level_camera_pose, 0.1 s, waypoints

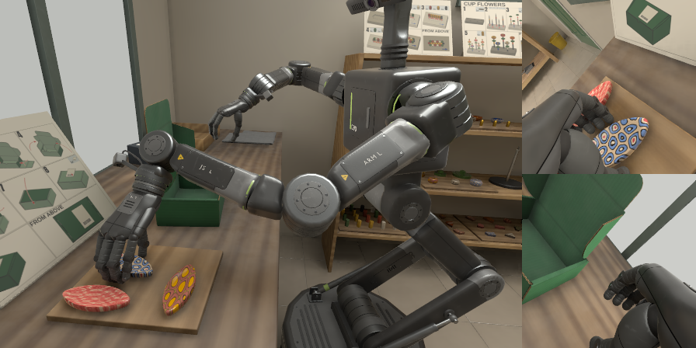R -118 236 977, -19 98 -10, -88 -21 -42, 50, tips 14 15 125, 21 79 125, 4 80 125, -12 80 122, -27 82 109. L -244 360 452, 0 100 -2, 40 2 92, 59, tips 15 -10 124, 21 -84 126, 4 -84 125, -13 -84 122, -27 -87 110. Base. Camera 1167, 1 35 94, 100 -4 0
R471559494481598490412479458050t500500500i500500500m500500500r500500500l500500500 L439590363500600498540502592059t500500500i500500500m500500500r500500500l500500500 B500500500

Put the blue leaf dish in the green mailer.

R470559494481598490412479457049i500499500 L439590363500600498539502592059t500499500i500501500m500501500r500501500l499501500
